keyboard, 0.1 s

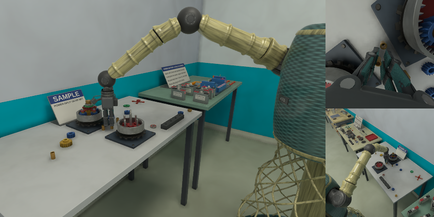R -272 438 1016, 0 100 0, -16 -1 99, 15. Base. Camera 483, 1 33 94, 100 -3 0

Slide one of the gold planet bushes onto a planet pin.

> r14 s1 x15
